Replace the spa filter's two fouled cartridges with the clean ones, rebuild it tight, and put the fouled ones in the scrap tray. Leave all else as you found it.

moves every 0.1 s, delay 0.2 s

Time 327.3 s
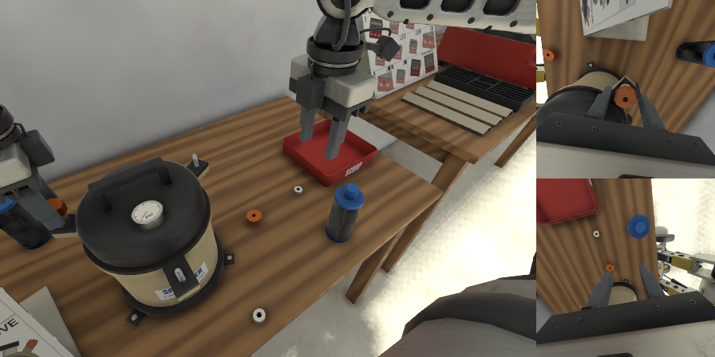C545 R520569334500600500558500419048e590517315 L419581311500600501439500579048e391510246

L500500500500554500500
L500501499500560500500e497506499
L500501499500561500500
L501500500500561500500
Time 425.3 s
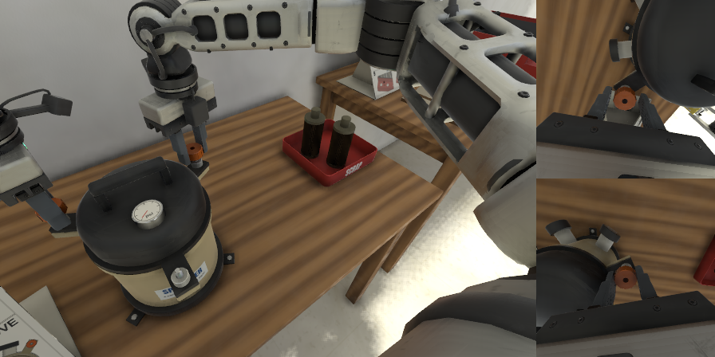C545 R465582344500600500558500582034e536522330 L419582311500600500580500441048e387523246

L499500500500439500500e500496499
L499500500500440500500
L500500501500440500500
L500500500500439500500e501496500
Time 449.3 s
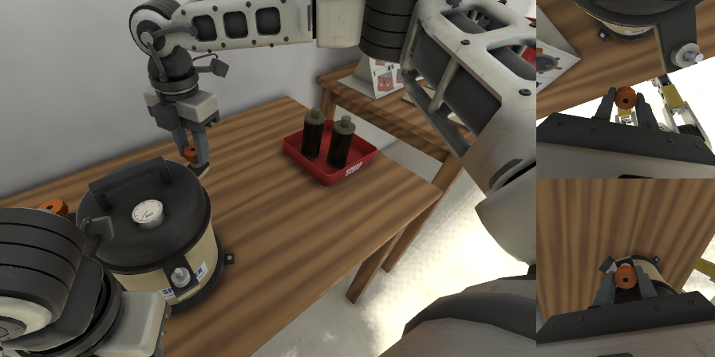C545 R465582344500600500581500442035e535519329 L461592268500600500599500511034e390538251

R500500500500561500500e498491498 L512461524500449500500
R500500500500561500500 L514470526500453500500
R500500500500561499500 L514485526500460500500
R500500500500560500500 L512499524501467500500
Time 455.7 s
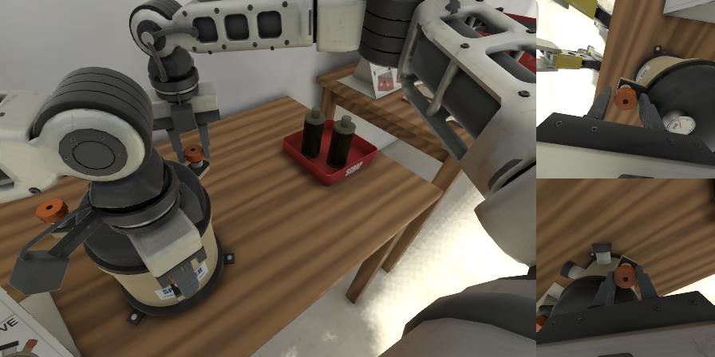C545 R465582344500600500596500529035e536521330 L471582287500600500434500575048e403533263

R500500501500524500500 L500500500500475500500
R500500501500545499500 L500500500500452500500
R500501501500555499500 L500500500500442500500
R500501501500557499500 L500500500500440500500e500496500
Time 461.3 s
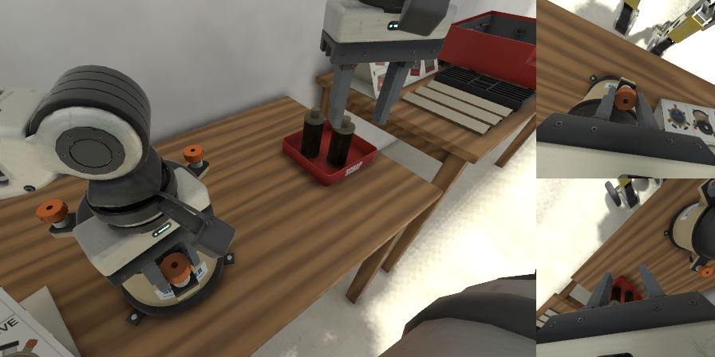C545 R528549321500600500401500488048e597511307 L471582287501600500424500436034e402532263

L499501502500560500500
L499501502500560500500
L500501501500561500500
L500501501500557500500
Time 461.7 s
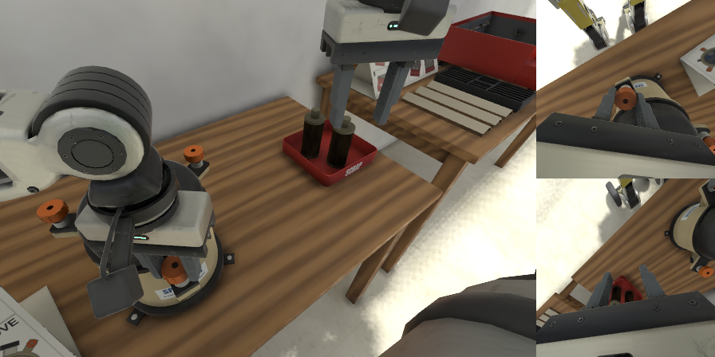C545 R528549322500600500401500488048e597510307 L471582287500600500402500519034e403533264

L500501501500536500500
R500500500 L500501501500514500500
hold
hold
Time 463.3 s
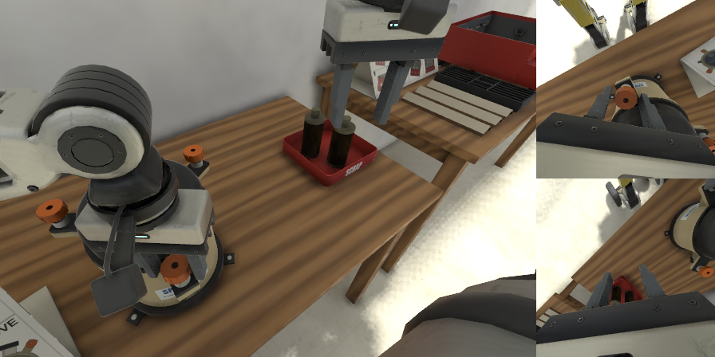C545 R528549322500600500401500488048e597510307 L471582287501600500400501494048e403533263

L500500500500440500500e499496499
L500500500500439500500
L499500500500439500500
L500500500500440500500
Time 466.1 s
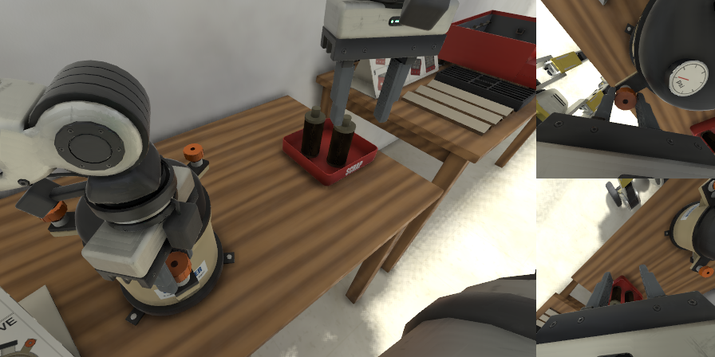C545 R528548322500600500401500488048e597510307 L471581287500600499520501598035e403527263

L500500500500548500500
L500500500500558500500e499502500
L500500500500560499500
L500500500500561500500
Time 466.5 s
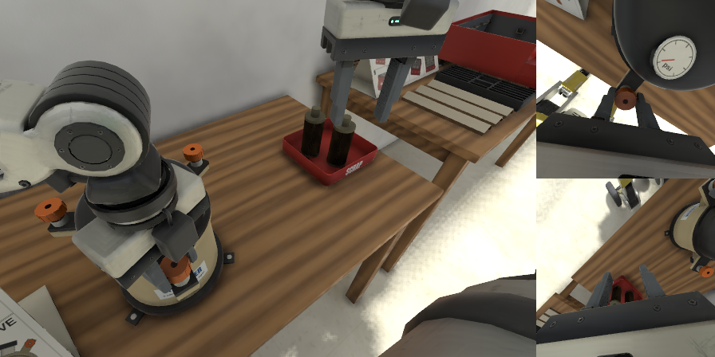C545 R528548322500600500401500488048e597510307 L471581287500600500562500579035e403528263

L500500500500561500500
L500500500500561499500e501501500
L500500500500561500500
L500500499499560500500
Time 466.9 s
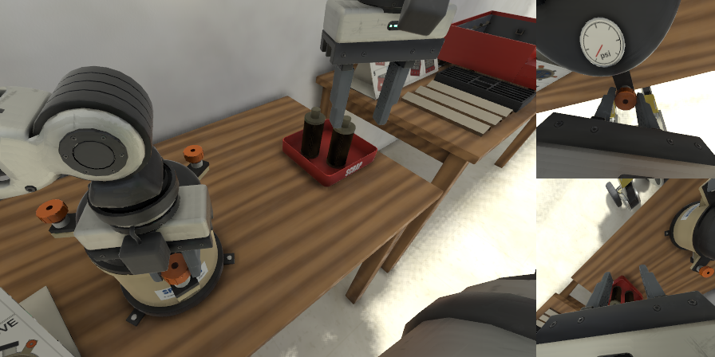C545 R528549321500600500401500488048e597510307 L471582287500600500600500501035e403530263

L500500499499560500500
L500500499499561500500
L500500499499561500500e500499500
L500501499499561500500
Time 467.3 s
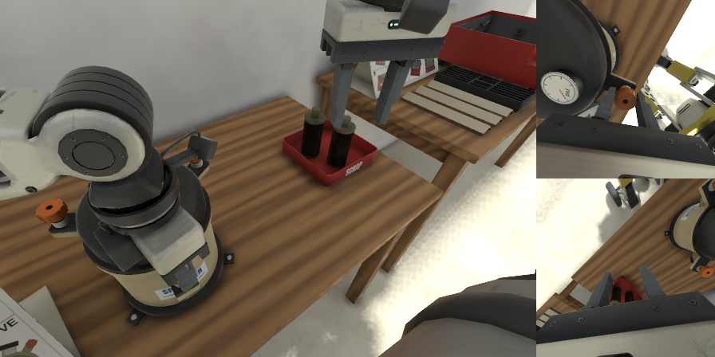C545 R528549321500600500401500488048e597510307 L471582287500600501564501423035e403531263

L500501499499561500500
L500501499499561500500
L499501499499560500500
L499501499499560501500
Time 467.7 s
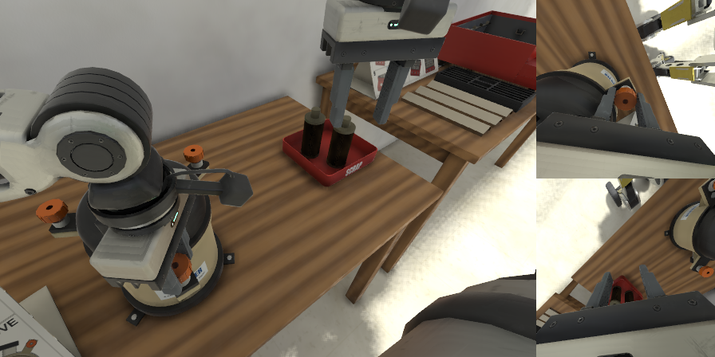C545 R528549322500600500401500488048e597510307 L471582287500600501480501402035e403532263

L499501500499561501500
L499501500499561501500e501499501
L499501500500561501500
L499501500500561501500
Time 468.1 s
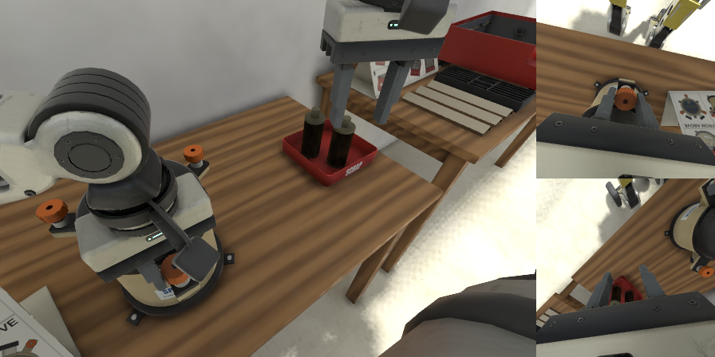C545 R528549322500600500401500488048e597510307 L471582287501600501411501454035e403533263

L499501500500560501500
L499501500500560501500
L500501500500557501500
L500501500500536501500
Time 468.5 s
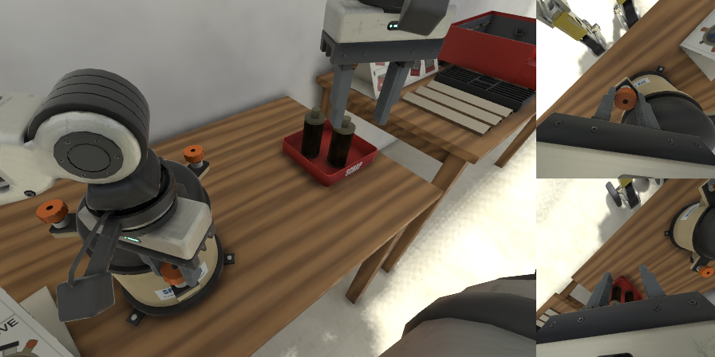C545 R528549321500600500401500488048e597510307 L471582287501600500408501540035e402534263

L500501500500514501500
hold
hold
L500501500500499501513
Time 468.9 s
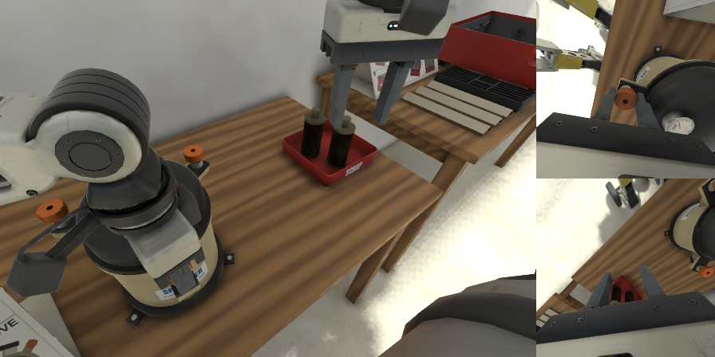C545 R528549322500600500401500488048e597510307 L471582287501600500434501575035e403534263

hold
hold
L500499500501500500500
L500499500501496500500
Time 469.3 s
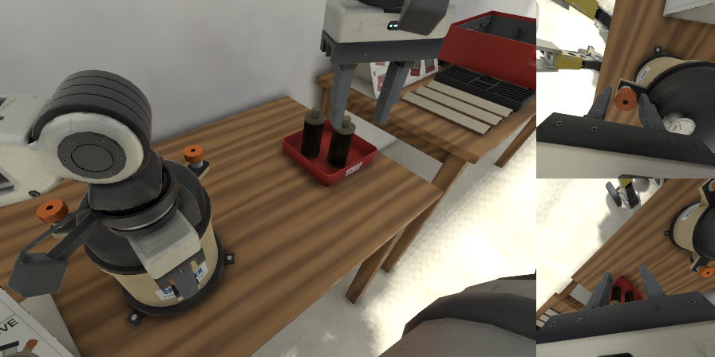C545 R528549321500600500401500488048e597510307 L471583287500600500434500575048e403535263

L500500500500475500500e500497500
L500500501500453500500
L500500501500442500500
L500500500500440500500e499497500
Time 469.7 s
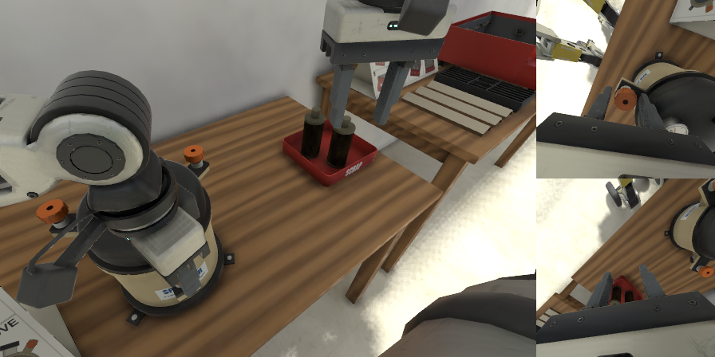C545 R528549322500600500401500488048e597510307 L471583287500600500418500557048e403534263

L500500500500439500500
L500500500500439500500
L500500500500439500500
L500500500500440500500
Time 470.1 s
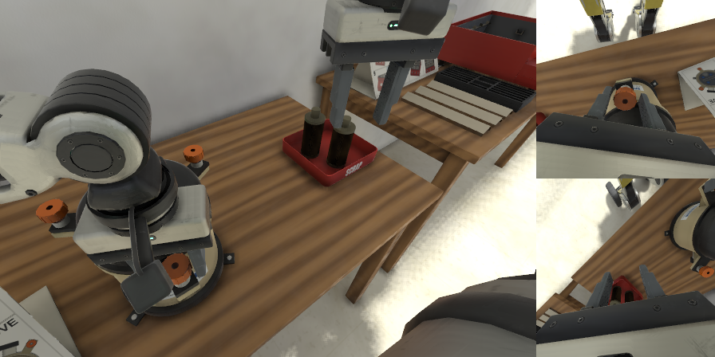C545 R528549321500600500401500488048e597510307 L471582287500600500404500472048e403533263

L500500500500440500500e501497500
L500500500500439500500
L500500500500439500500
L500500500500440500500
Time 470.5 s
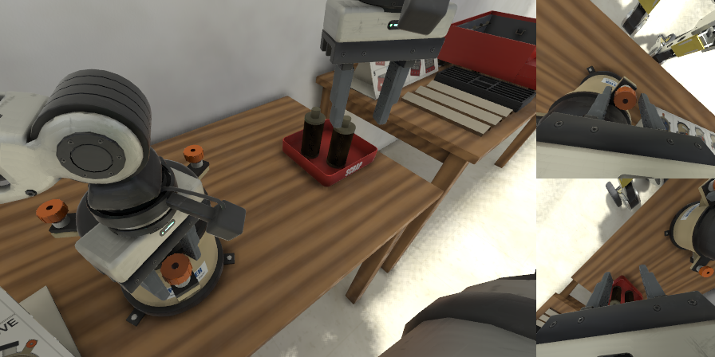C545 R528549322500600500401500488048e597510307 L471582287500600500461500408048e403533263

L500500500500440500500e500497500
L501500500500439500500
L500500500500439500500
L500500500500439500500
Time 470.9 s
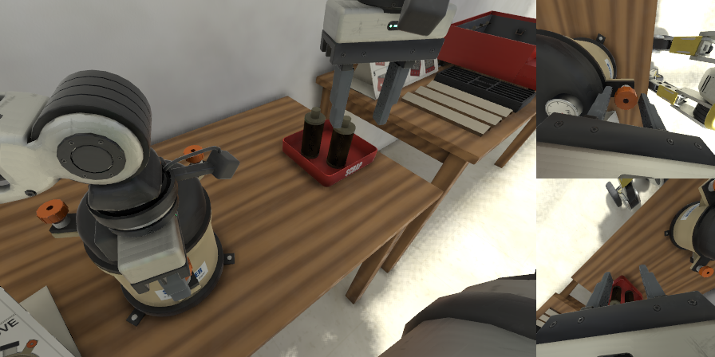C545 R528549322500600500401500488048e597511307 L471583287500600501548500412048e403532263

L500500500500439500500e500497500
L500500500500440500500
L500500500500440500500
L500500500500439500500e501494500
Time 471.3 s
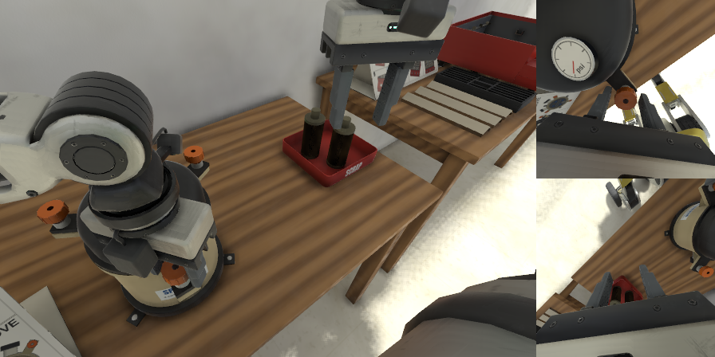C545 R528549322500600500401500488048e597511307 L471583287500600500598500482048e403532263

L500500500500439500500
L500499500500440500500
L500499500500440500500
L500500500500443500500
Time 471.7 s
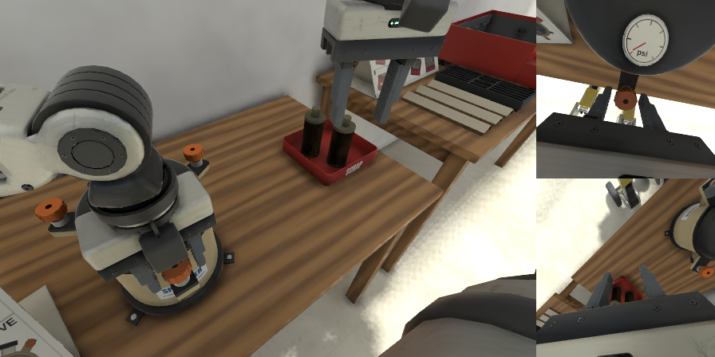C545 R528548322500600500401500488048e597510307 L471582287500600500576500566048e403529263

L500500500500464500500
L500500500500487500500
hold
hold
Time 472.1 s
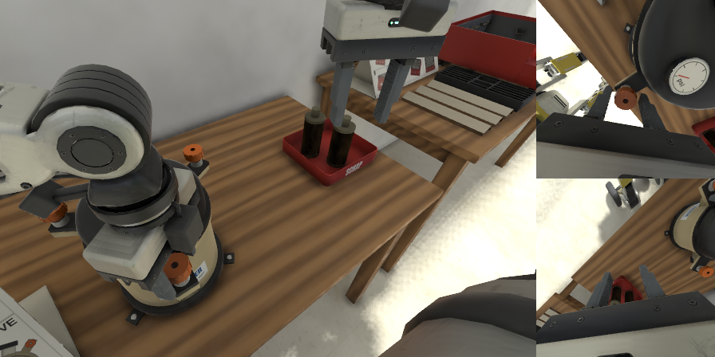C545 R528548322500600500401500488048e597510307 L471582287500600500520500598048e403528263

L500500500500500500460
L500500500500500500460
L500500500501500500465
hold
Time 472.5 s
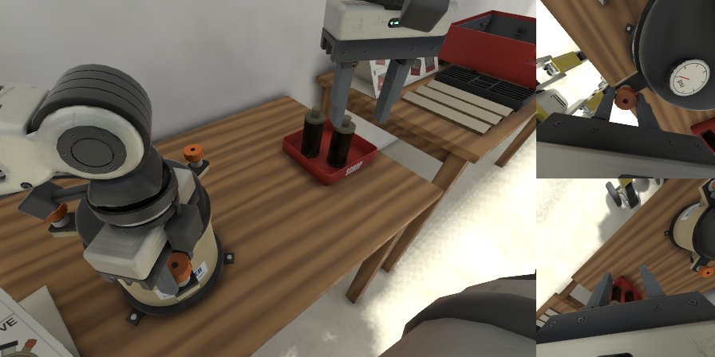C545 R528548322500600500401500488048e597510307 L471582287500600500520500598035e403528263

L500500500500504500500
L500500500500525500500
L500500500500547500500
L500500500500558500500
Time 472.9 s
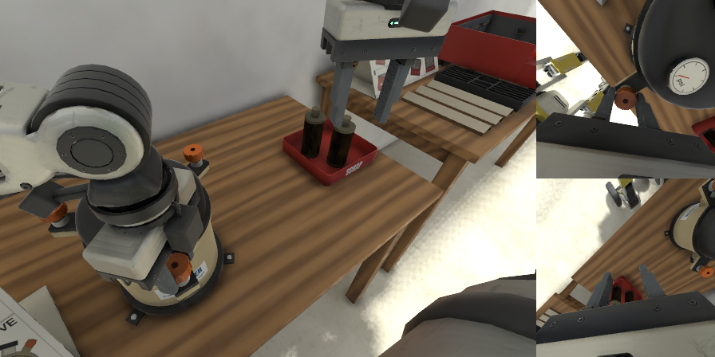C545 R528548322500600500401500488048e597510307 L471582287500600500526500597035e403528263

L500500500500561500500e500500500
L500500500500561500500
L500500500500561500500
L500500500500560500500
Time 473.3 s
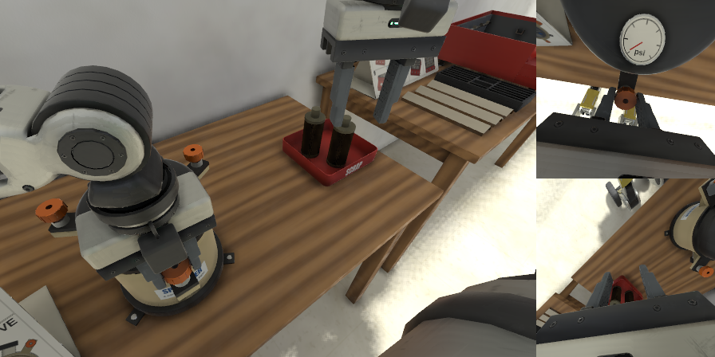C545 R528549322500600500401500488048e597510307 L471582287500600500590500544035e403530263

L500501500499560500500
L500501500499561500500e499502500
L500501500499561500500
L500501500499561500500
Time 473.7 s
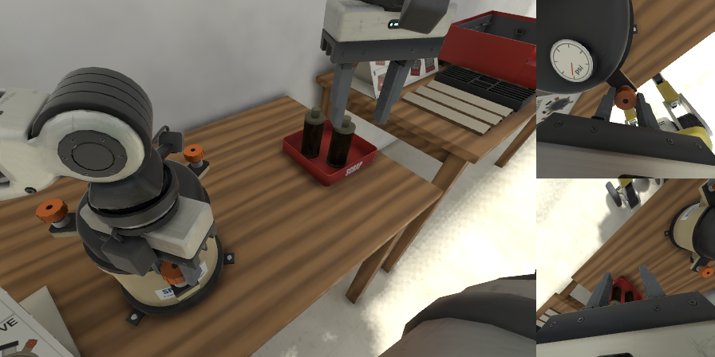C545 R528549322500600500401500488048e597510307 L471582287500600501591500458035e403531263

L500501500499561500500
L500501500499560500500
L500501500499560500500
L500501500499561500500e500499501
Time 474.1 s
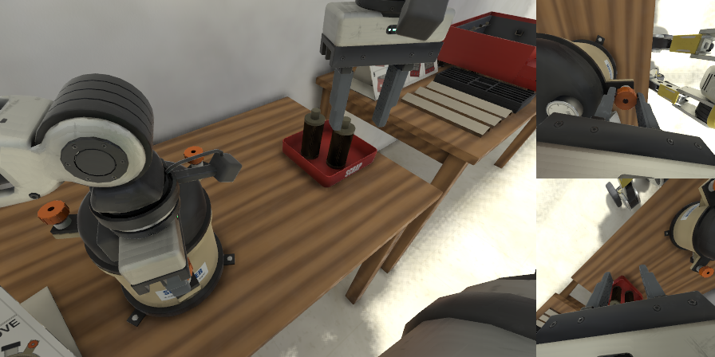C545 R528550322500600500401500488048e597511307 L471583287500600501524501403035e403533263

L500501500499561501500
L500501500500561501500
L500501500500561501500
L500501500500560501500
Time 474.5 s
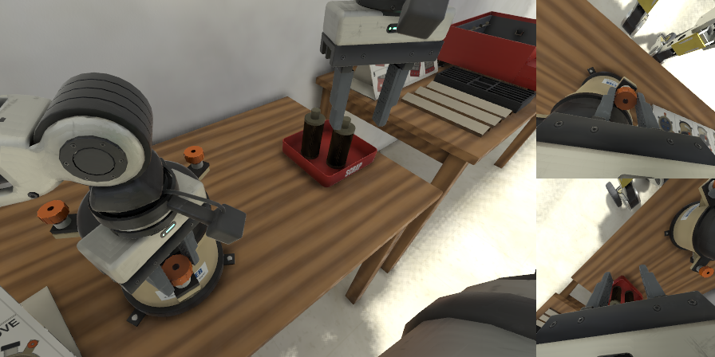C545 R528550322500600500401500488048e597511307 L471583287501600501449501414035e403533263

L500501500500560501500
L500501500500561501500
L500501500500561501500
L500501500500561501500
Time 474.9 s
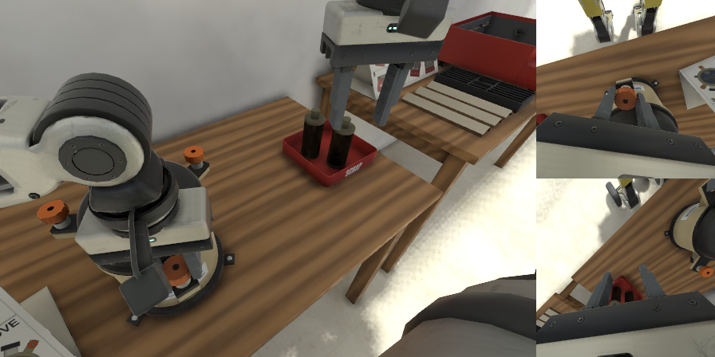C545 R528550322500600500401500488048e597511307 L471583287501600500401501485035e403534263

L500501500500557501500
L500501500500536501500
hold
L500501500500502501500
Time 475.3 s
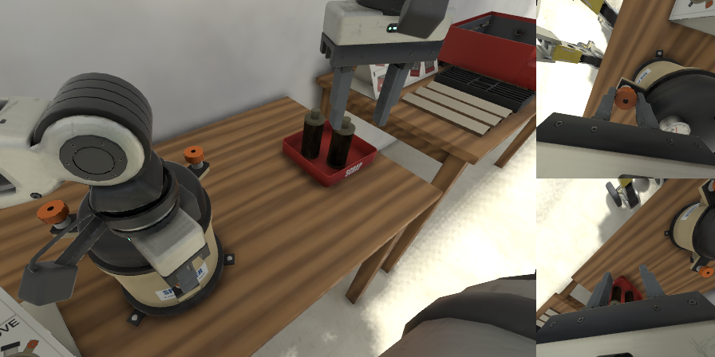C545 R528550322500600500401500488048e597511307 L471583287501600500430500572035e403535263

hold
hold
L500501500500500501513
hold
